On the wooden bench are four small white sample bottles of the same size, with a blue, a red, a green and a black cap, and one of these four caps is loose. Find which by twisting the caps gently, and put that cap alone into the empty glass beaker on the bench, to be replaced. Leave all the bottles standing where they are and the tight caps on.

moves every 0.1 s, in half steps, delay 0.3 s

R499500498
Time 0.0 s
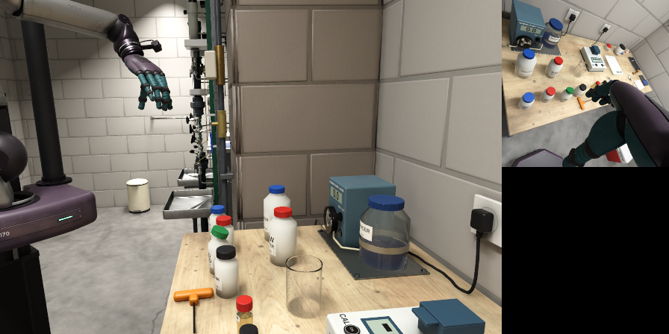C511 R436504479500600500578500437096t515488623i521606624m504606625r487607622l472604602e355442427

hold
Ri501500500r500489501l500498501
Ri502500500m501500500r500458494l502476507
Rm502500500r502437467l506446496
Rm502500500r503451448l507440468
Ri501500500l505464455
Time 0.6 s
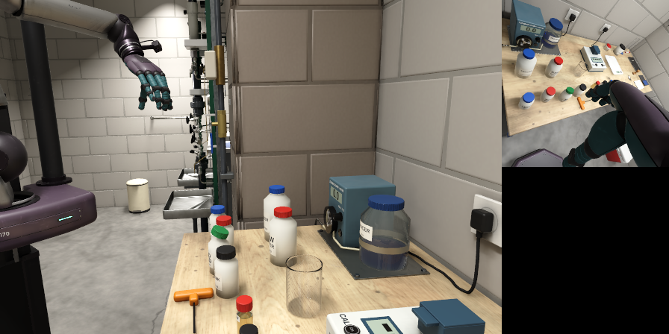C511 R436504479500600500578500437096t515488623i521606624m504606625r487604622l472604603e356442427

Rl501490466
Rl500501485
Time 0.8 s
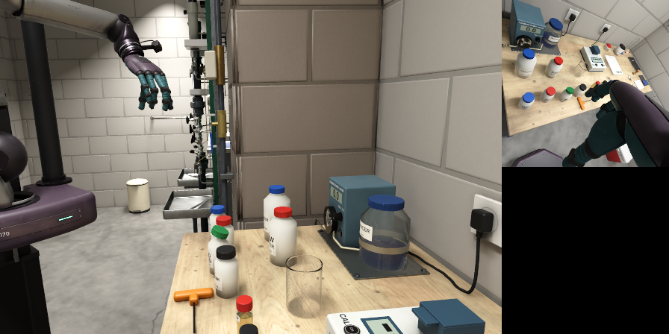C511 R436504479500600500578500437096t515488623i523605624m505606625r488560612l474574609e356442427

Rt500501500i500499500m500499500r500501495l500501494
R505506492t500512501i500485501m500488500
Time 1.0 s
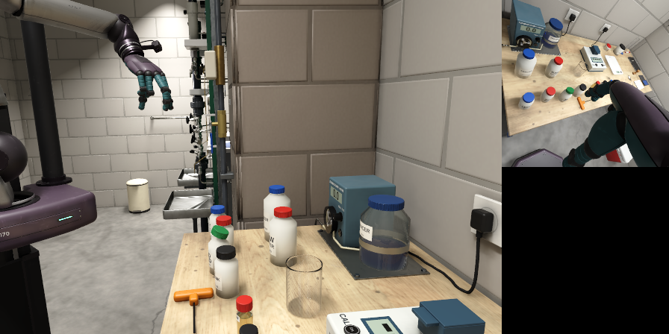C511 R436504479500600500578500437096t515488623i523605624m506606625r490539572l479537569e356442427

R518518481501498502500i500485501
R538536465502494506500t500514501i500488500m500488500
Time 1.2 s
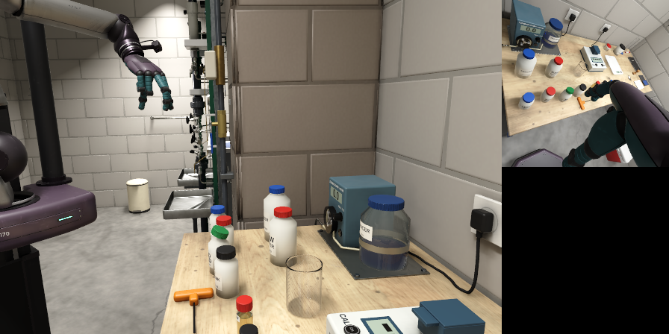C511 R436504479500600500578500437096t515488623i524605624m506606625r490539570l478538562e356442427

R557552452502492510500t500512500i500490500m500488500
R572566442503488514500t500506500i500495500m500489500
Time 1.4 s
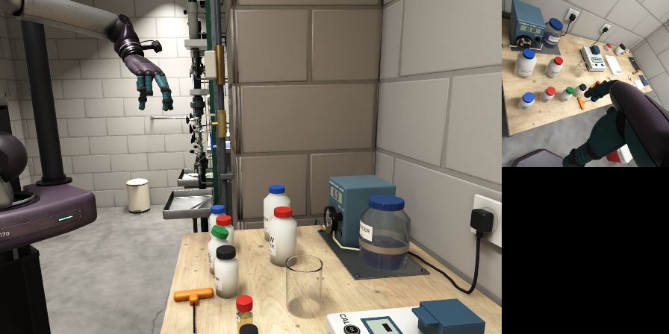C511 R436504479500600500578500437087t515495624i524595626m506599625r490540567l479539560e356442427

R580574435502486518500t500506500i500495500m500495500
R585580431503484520500t500502500i500499500
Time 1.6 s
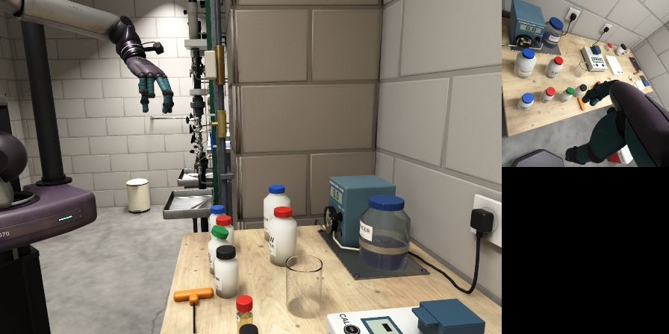C511 R438506477499600500578501438076t515501624i524590625m506594625r490540566l479539560e356442427

R587582428504482522500t500511500i500495500m500497500r500500498l500500499
R587586428504482524500t500501500i500499500m500499500r499500500l501500500
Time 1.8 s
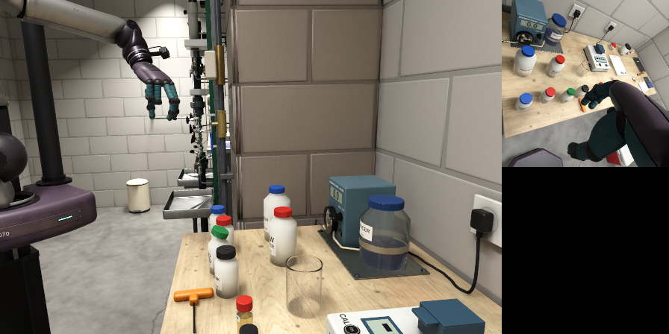C511 R443511473495600501580504440063t515507624i524584625m506586625r490540566l479539560e357442428

R587588430504482524500t500509499i500495500m500494499r500500499l500500499
R585588431504482524500t500497500i500501500m500499500r500500501l500500501
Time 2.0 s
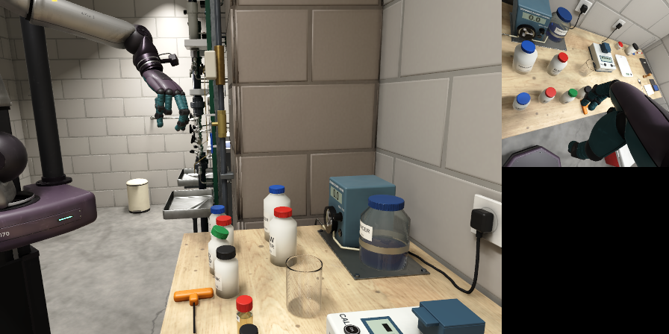C511 R452519467488599501583511445059t515510624i524583625m506584625r490540566l479539560e363442432

R584590431504480524500i500502500m500501500
R582592434504480524500
